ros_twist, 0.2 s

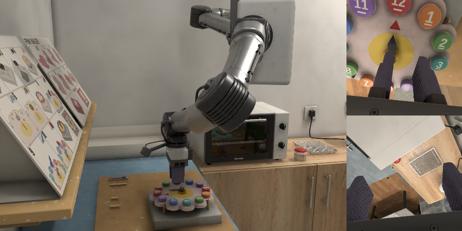R 48 -621 487, 0 0 -100, 0 -100 0, 94. L 244 333 121, 0 0 -100, 43 -90 0, 28. Base. Camera -22 1325 542, 26 -94 -21, -96 -27 -1

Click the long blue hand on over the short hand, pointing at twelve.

right_twist: {linear: {x: 0.000, y: 0.000, z: 0.000}, angular: {x: 0.00, y: 0.00, z: 0.00}}
right_gripper: {position: 0.094}
left_twist: {linear: {x: 0.176, y: -0.122, z: -0.022}, angular: {x: 0.00, y: 0.00, z: 0.00}}
left_gripper: {position: 0.028}
cmd_vel: {linear: {x: 0.000, y: 0.000}, angular: {z: 0.00}}
